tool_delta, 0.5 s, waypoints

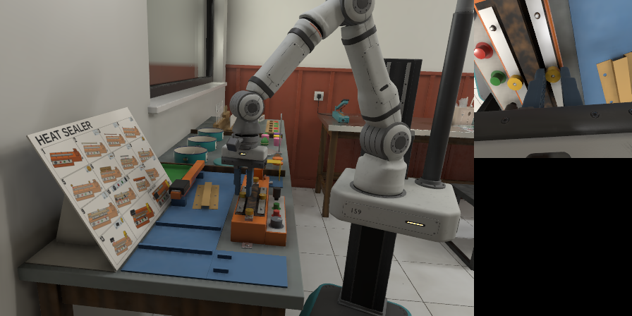R 27 323 837, 0 100 0, -96 0 27, 19. Base. Camera 1201, 1 27 96, 100 -3 0

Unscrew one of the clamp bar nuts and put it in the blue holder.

R500500500500500370481 B500500500
